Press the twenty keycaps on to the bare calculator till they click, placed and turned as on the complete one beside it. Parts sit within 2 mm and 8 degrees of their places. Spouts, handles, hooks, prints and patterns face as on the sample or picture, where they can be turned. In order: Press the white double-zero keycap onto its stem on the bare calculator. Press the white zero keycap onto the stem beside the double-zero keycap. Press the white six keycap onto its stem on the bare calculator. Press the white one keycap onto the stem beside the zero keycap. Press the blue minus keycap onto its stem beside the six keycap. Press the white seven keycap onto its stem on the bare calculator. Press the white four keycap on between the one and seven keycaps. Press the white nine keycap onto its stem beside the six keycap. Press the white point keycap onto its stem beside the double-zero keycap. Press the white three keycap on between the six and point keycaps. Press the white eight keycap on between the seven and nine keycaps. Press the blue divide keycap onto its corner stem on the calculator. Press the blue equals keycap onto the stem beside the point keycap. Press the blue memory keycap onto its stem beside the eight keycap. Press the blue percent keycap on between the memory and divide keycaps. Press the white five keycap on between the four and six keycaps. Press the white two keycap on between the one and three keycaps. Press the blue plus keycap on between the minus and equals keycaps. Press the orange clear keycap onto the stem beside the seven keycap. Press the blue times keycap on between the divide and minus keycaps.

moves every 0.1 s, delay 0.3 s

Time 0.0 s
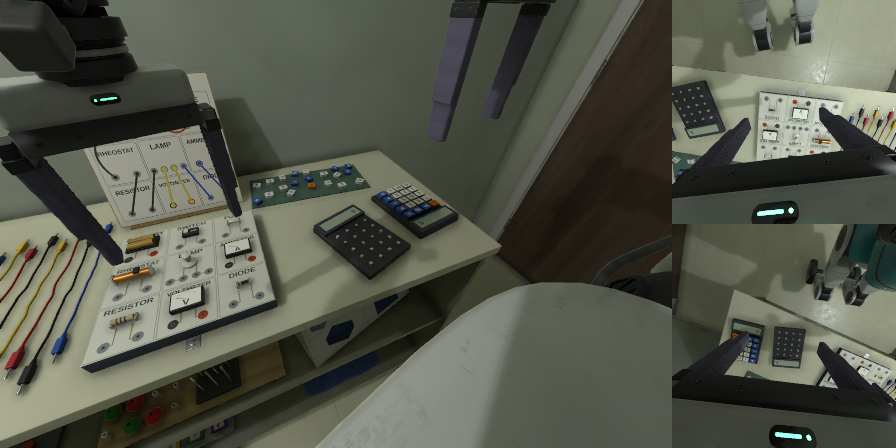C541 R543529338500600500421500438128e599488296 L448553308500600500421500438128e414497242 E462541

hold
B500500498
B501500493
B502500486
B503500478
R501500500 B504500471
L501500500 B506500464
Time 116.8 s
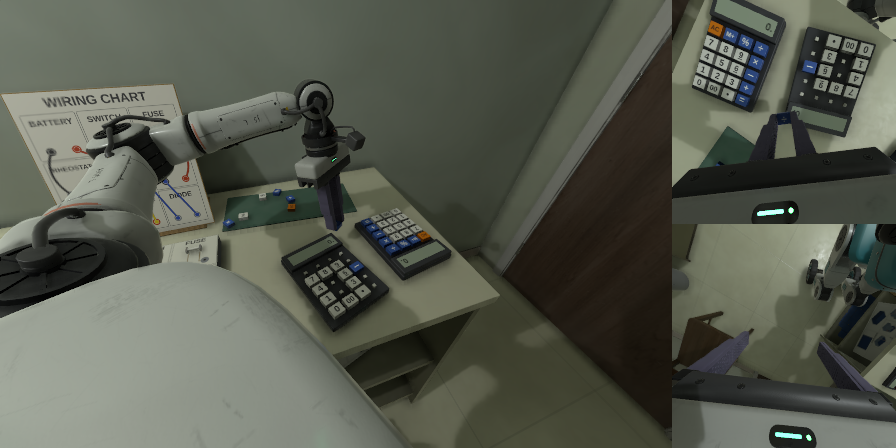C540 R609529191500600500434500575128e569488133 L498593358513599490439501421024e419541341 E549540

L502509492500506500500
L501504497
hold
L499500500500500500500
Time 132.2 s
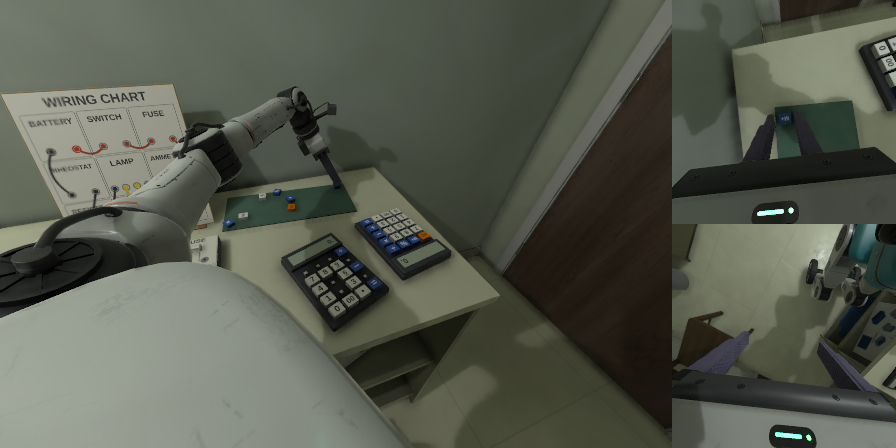C540 R609529191500600500434500575128e569488133 L497600427542590513529500404035e443544348 E549540

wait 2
L501505499500502500500
L500510499500503500500
L500511500
L500508501
hold
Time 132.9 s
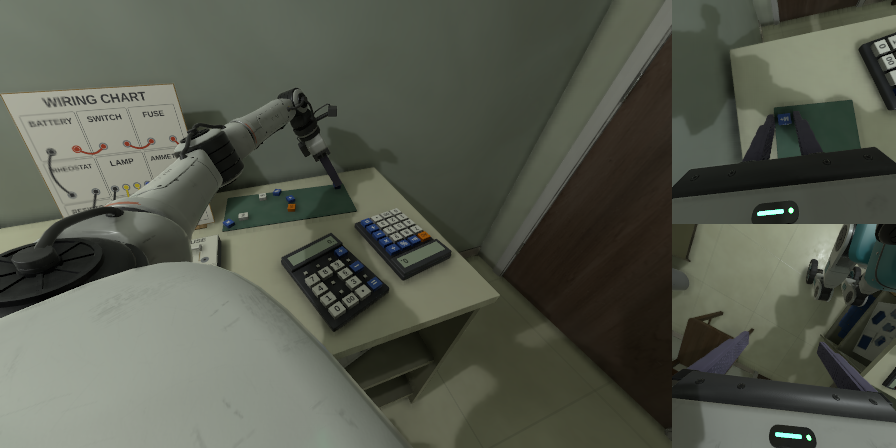C540 R609529191500600500434500575128e569488133 L498602427542590512528500404035e444545348 E549540

hold
hold
L500500500500500500465
hold
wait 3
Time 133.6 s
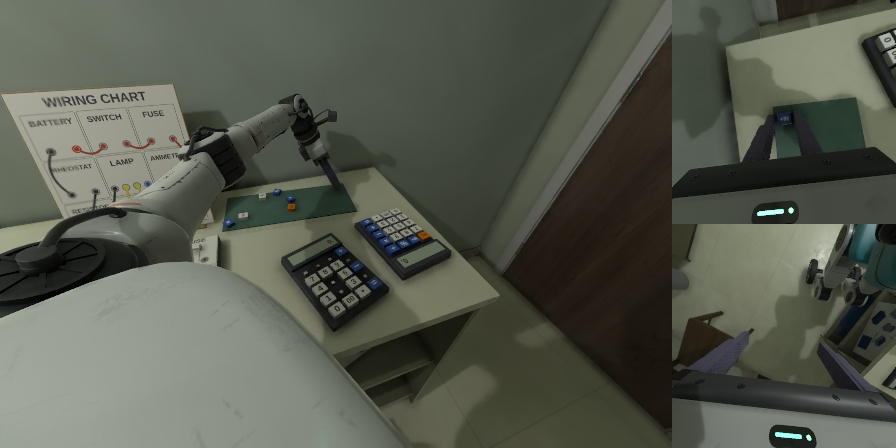C540 R609529191500600500434500575128e569488133 L498604427542590512527500404035e445546348 E549540

hold
L500497500
L500490500
L499485494500502500500
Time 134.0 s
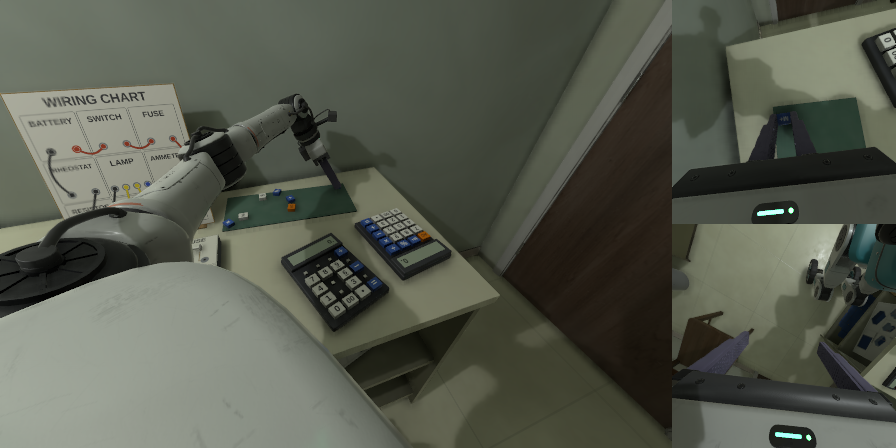C540 R609529191500600500434500575128e569488133 L498604427542590512527500404024e445546348 E549540

L498483485500506500500
L496484474500510500500
L495486463500515500500
L495490456499517500500e464496489
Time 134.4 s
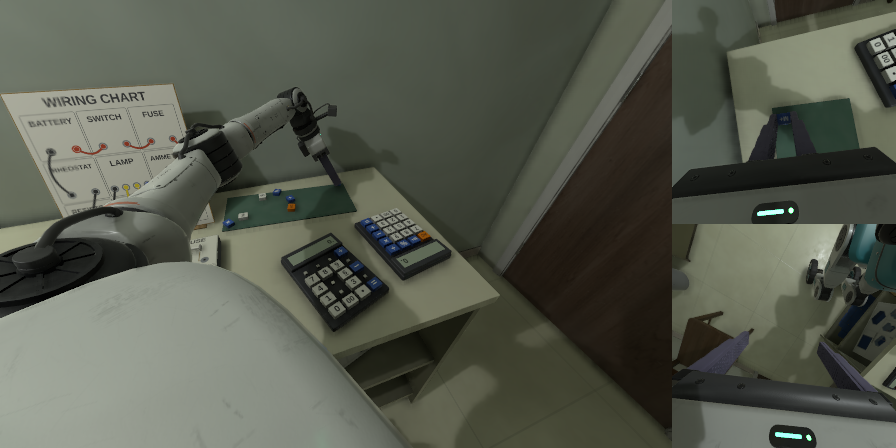C540 R609529191500600500434500575128e569488133 L497599425542590511525500403024e443545348 E549540

L495492453499518499500e467492490
L495494452499519499500e471494489
L494495452499519500500
L494496452499519500500
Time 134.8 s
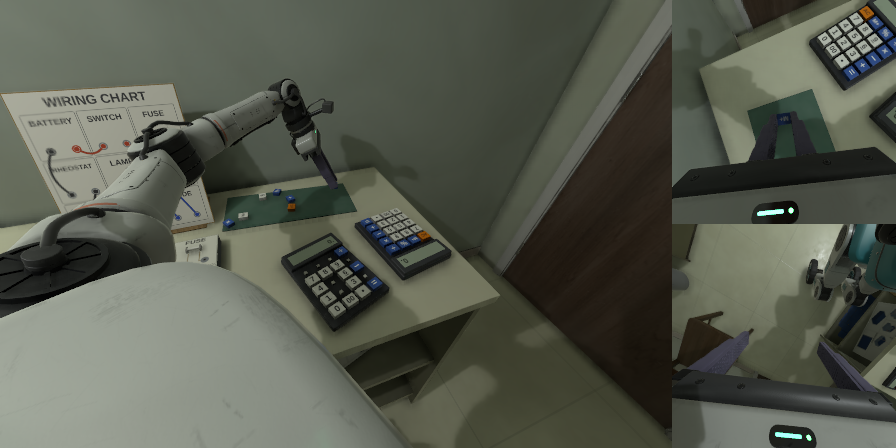C540 R609529191500600500434500575128e569488133 L495594406543590501499501400024e425542343 E549540

L495497452498519500500
L495498453498519500500
L495499453499519500500
L494500453499519500500
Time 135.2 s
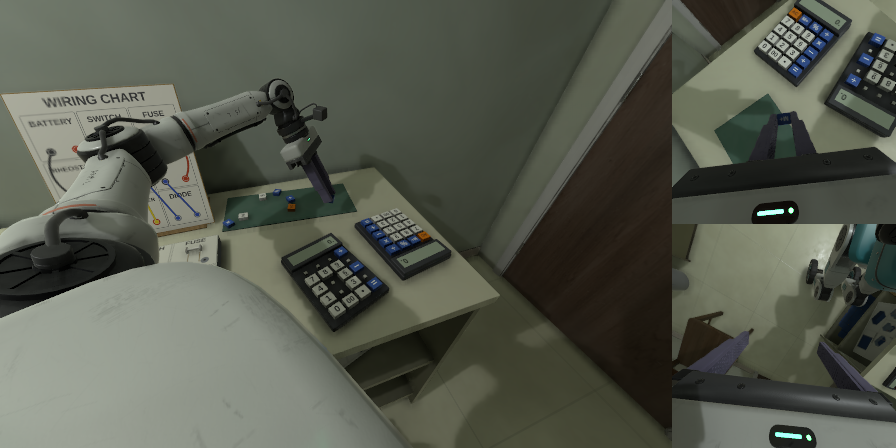C540 R609529191500600500434500575128e569488133 L493592387542590490474501403024e416541339 E549540

L494501453499519500500
L495502453499518500500
L495503453499518500500
L494505456499518500500
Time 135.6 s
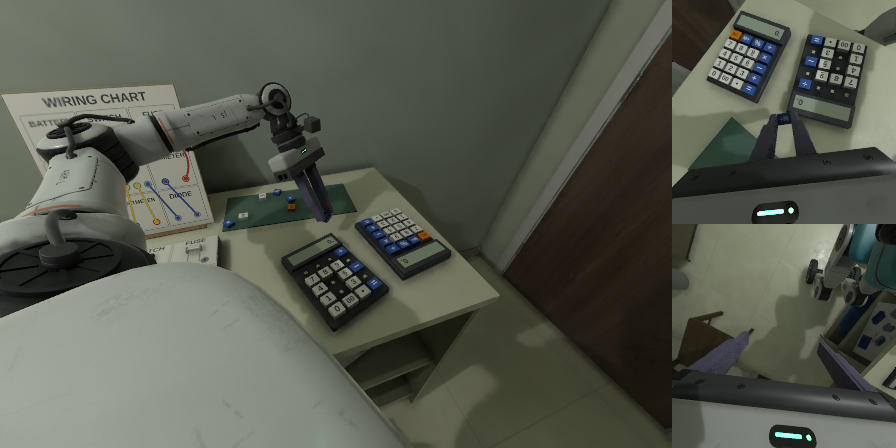C540 R609529191500600500434500575128e569488133 L490592364536590477445500417024e407537333 E549540

L495508460499516499500
L496510469499512500500
L498511480499507500500
L499508490500504500500
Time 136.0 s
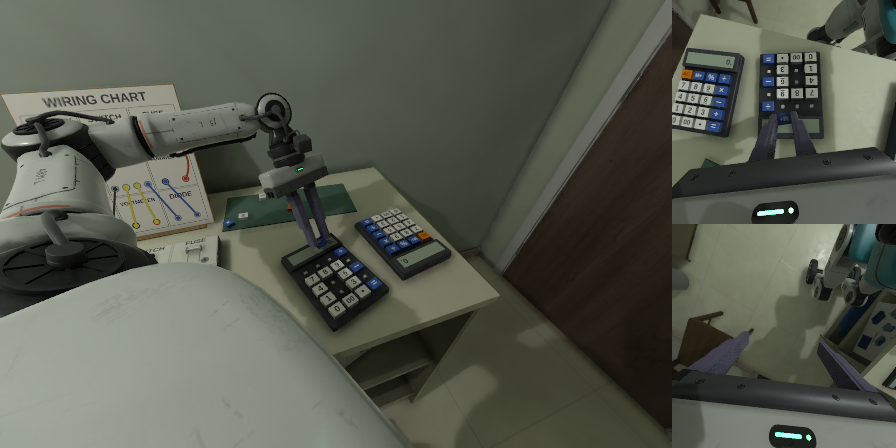C540 R609529191500600500434500575128e569488133 L488594346530590469427500432024e403535330 E549540

hold
L500501500
hold
hold
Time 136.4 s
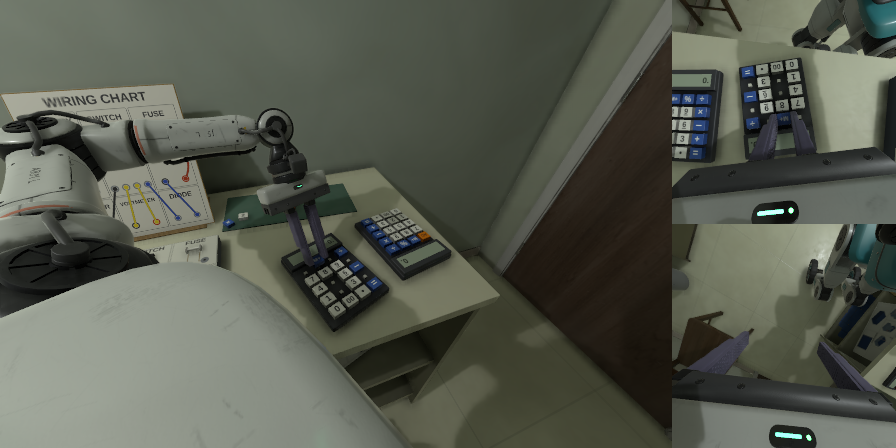C540 R609529191500600500434500575128e569488133 L487598338526590465420500440024e402535329 E549540

L501503500
L501506500
L501508500
L500508500
L500509500
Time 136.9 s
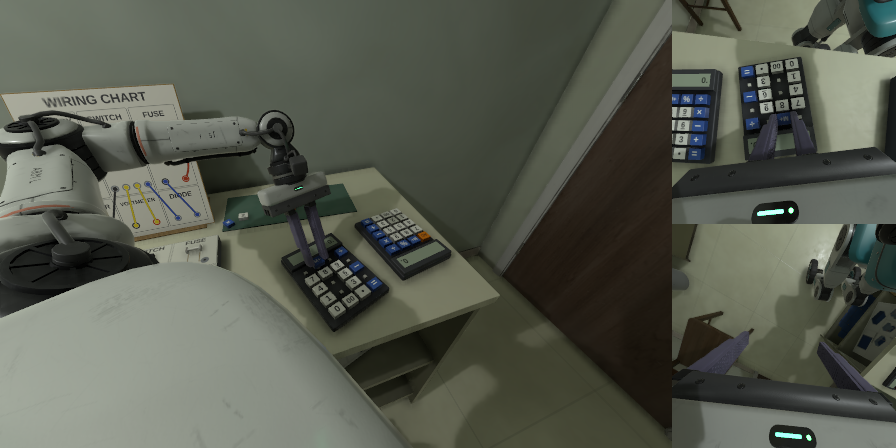C540 R609529191500600500434500575128e569489133 L487599338526590465420500440024e402535329 E549540

L500511500
L500514500
L500515500
L500509500
